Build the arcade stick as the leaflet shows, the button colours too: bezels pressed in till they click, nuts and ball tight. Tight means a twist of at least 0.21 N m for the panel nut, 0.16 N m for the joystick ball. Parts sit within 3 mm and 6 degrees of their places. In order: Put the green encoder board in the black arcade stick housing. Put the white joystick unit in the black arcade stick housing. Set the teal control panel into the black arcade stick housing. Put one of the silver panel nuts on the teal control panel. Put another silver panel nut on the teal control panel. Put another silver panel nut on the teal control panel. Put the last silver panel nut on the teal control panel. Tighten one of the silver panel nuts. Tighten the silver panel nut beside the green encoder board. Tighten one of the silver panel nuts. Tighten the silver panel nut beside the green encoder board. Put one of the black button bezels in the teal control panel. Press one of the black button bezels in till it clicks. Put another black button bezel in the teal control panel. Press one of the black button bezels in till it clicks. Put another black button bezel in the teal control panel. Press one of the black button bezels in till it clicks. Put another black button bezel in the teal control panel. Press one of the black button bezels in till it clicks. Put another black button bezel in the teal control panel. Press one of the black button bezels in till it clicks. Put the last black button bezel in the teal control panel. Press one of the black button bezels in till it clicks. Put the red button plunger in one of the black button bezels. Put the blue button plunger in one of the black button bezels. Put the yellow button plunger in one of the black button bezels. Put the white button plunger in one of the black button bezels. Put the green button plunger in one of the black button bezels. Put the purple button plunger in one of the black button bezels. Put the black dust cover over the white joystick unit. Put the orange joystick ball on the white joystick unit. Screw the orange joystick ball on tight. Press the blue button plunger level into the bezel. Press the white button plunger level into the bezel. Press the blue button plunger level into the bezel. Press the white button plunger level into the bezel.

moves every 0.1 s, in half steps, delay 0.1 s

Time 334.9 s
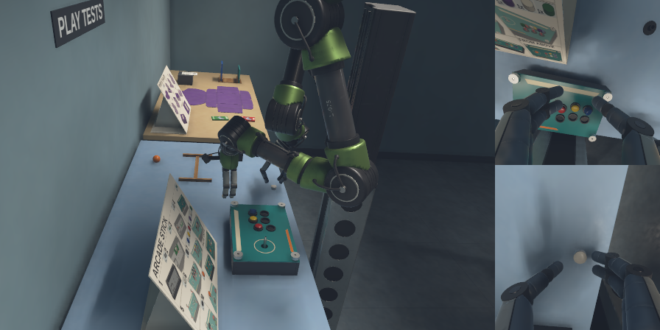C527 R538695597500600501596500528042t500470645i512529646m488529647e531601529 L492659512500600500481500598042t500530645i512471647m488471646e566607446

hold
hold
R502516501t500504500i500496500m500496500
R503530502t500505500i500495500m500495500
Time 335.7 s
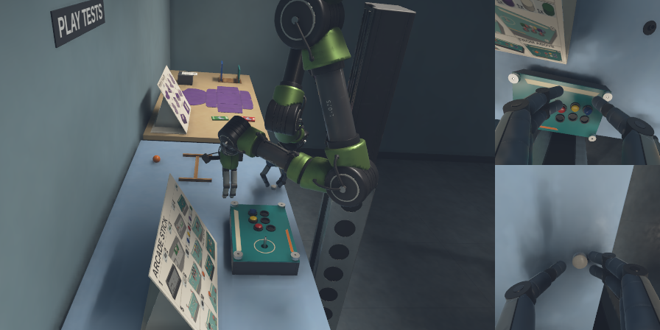C527 R539701597500600500596500528030t500476645i512523646m488523646e531602532 L492659512500600500481500598042t500530645i512471647m488471646e566607446

Rt500505500i500495500m500495500
Rt500504500i500495500m500495500
Rt500504500m500495500
Rt500505500i500495500m500495500
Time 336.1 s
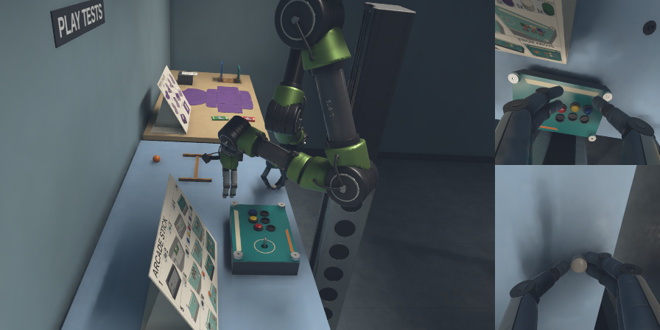C527 R539702597500600500596500528021t500481645i512518646m488518647e531602532 L492659512500600500481500598042t500530645i512471647m488471646e566607446

Rt500499500i500495500m500499500
Rt500501500i500499500m500499500
R502492501t500506497i500496498m500495498 L493504509
R502478501t500513495i500494497m500491497 L479514527500498500500
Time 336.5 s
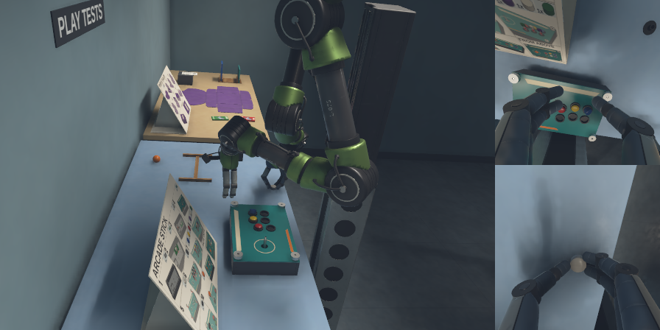C527 R539702597500600500596500528018t500481646i512516647m488517647e531602532 L492659512500600500481500598042t500530645i512471647m488471646e566607446

R499468517500498500500t500511496m500492497 L459526549500494500500
R493470551500492500500t500509497 L438540571
R487478587500484500500i500493497m500492497 L423548587500492500500
R481482617500478500500 L416554596
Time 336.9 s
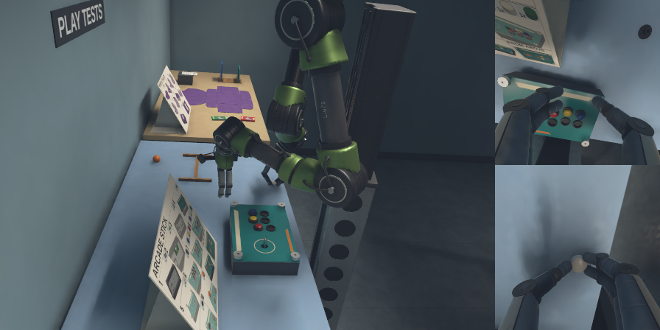C527 R538697601500600501595500530015t500484645i512516646m488516647e537604533 L485664519501600500479500598042t500530645i512471647m488471646e554612451

R479482632500474500500t500509497 L415554601502492501500
R477480641500474500500i500493498m500491497 L415554601502494501500
R473476637500472500500 L416554599502492501500
R464470632500468500500t500510497i500492498 L414554598
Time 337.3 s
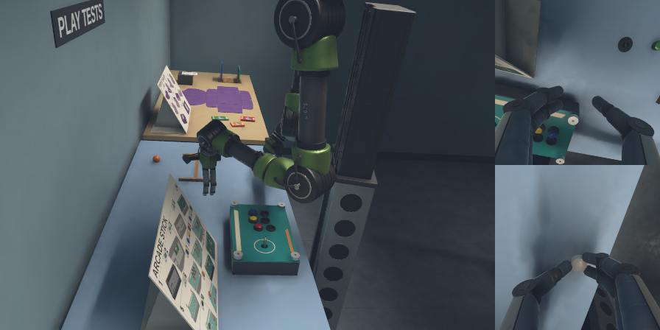C527 R535694622500600500590500543015t500484645i512515646m488516646e547612550 L471673535501600500475500597042t500530645i512471647m488471646e538616464

R446462603500462500500 L416554596502492501500
R427454562499456502500t500510496i500492497 L414552595
R414448508499454502500m500490497 L414552595500492503500
R407446459499456502500t500511496i500491497 L414552595500494503500
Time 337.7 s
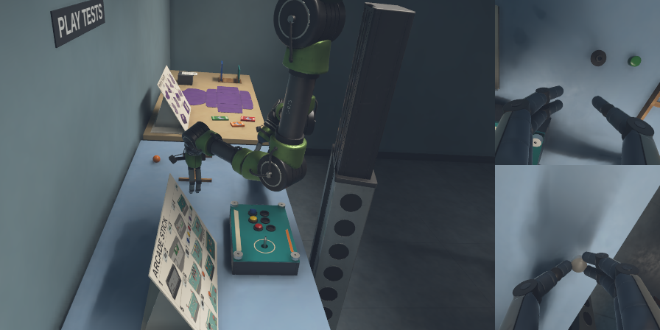C527 R526688638500600500579500561015t500484645i512515646m488516646e550616565 L456682552501600500471500596042t500530645i512471647m488471646e522616478

R407448424500460500500t500512496m500489496 L415552594502492501500
R410450405502462501500i500490496 L419550589502492501500
R412450399500464503500 L429544579
R413452397499466502500 L445534563502494501500
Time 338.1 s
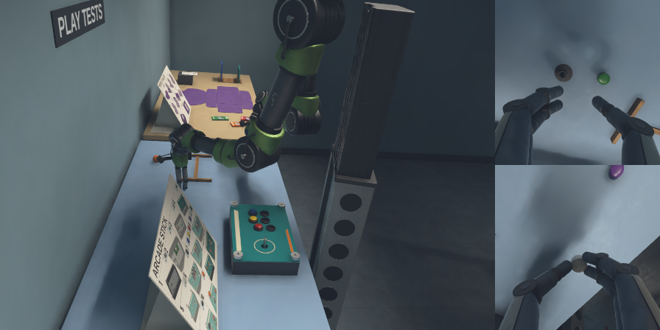C527 R510680627501600501563499578015t500484645i512515646m488516647e556615561 L442691567501600499467501594042t500530645i512471647m488471646e505610495

R412452399499466502500 L464522543502494501500
R412452399499466502500 L481512523
R413452397498464503500 L494504508
R415452394498464503500
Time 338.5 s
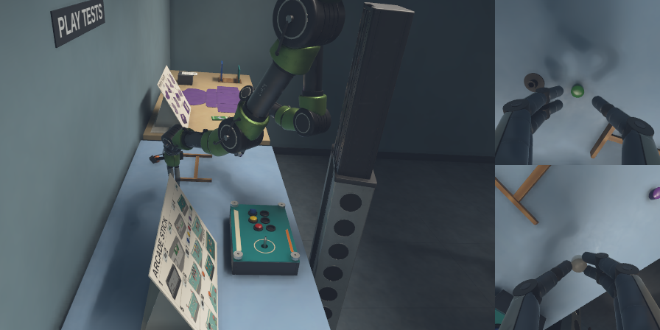C527 R495672611501600501546499589015t500484645i512515646m488516647e563614564 L436695575501600500464501593042t500530645i512471647m488471646e498605502

R425456389498466503500
R441460379499468502500
R468472370499470502500
R499484364499474502500
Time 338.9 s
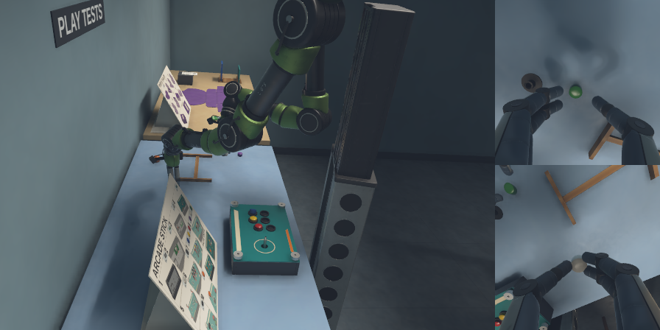C527 R483666593501600501528499596015t500484645i512515646m488516647e565615571 L436695575500600500464500593042t500530645i512471647m488471646e499605502

R530496366497480500500
R555508370497486500500
R573514376497490500500
R582520381
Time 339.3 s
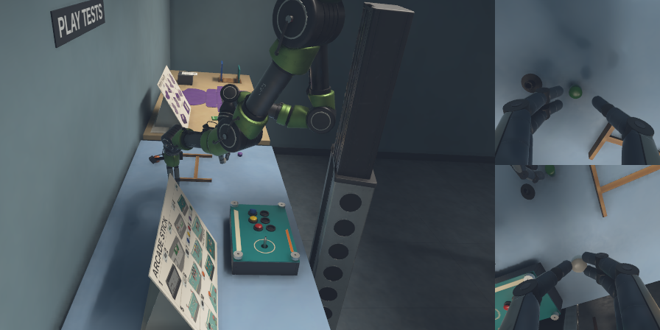C527 R487665572501600501517499599014t500484645i512515646m488516647e577612575 L436695575500600500464500593042t500530645i512471647m488471646e499605502

R587522385498494503500
R587524388
R587524388497494500500
R587524388497496500500
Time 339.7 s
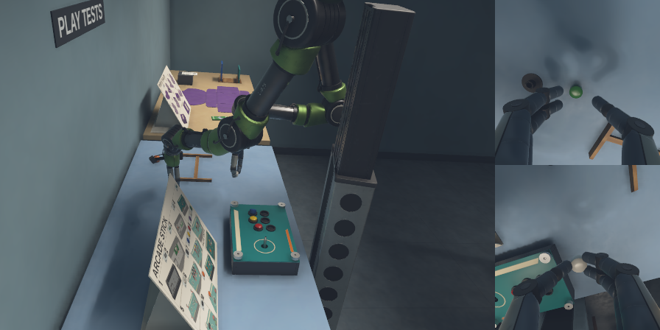C527 R499668555500600501514499599014t500484645i512515646m488516647e586608585 L436695575500600500464500593042t500530645i512471647m488471646e499605502

R587524388497494500500
R590524387
R586522389497496500500
R581520396497496500500
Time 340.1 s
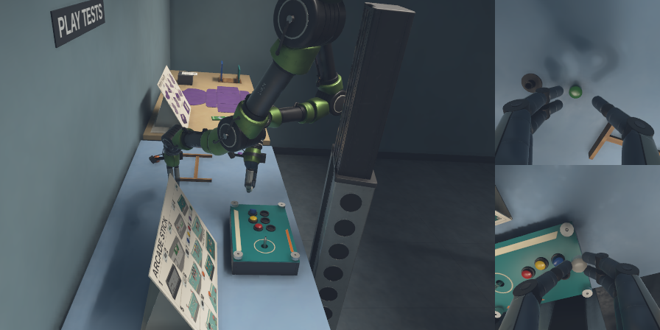C527 R514673535500600501510499599014t500484645i512515646m488516647e579606609 L436695575500600500464500593042t500530645i512471647m488471646e498605502

R571518408497496500500
R556514427
R541510446497498500500
R530508462
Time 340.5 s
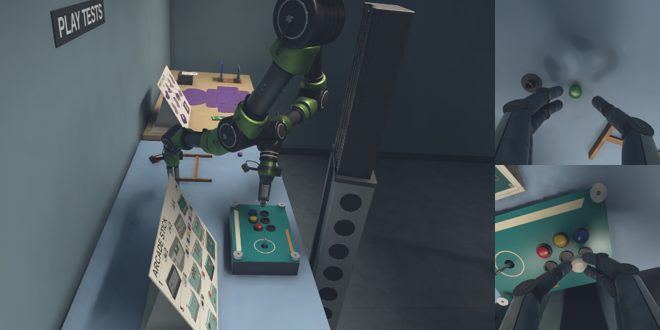C527 R525675521500600501508499600014t500484645i512515646m488516647e565608614 L436695575500600500464500593042t500530645i512471647m488471646e499605502

R520504475
hold
hold
hold
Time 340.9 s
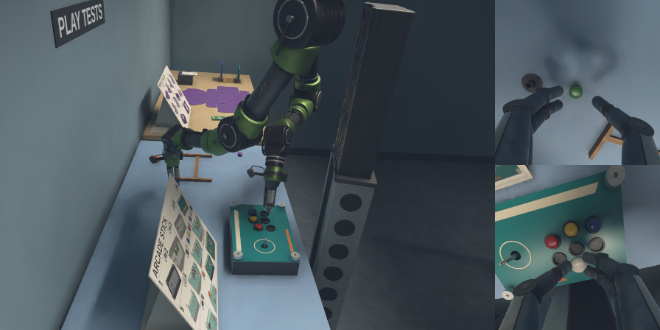C527 R528676517500600500508500600014t500484645i512515646m488516647e562609614 L436695575500600500464500593042t500530645i512471647m488471646e499605502

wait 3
L502498497
hold
hold
Rm500488495
hold
hold
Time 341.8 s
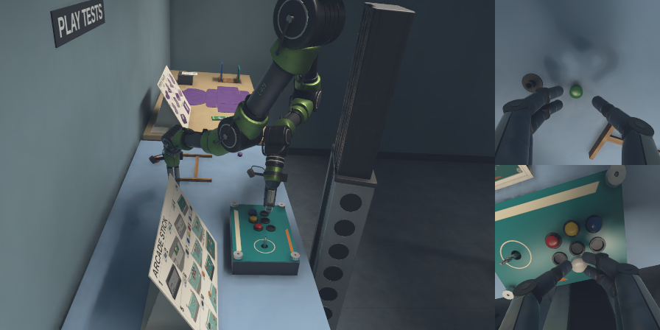C527 R528676517500600500508500600014t500484645i512515646m488515646e563609614 L436695574500600500464500593042t500530645i512471647m488471646e499605502

hold
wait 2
R494520498
R488538498
R488548498
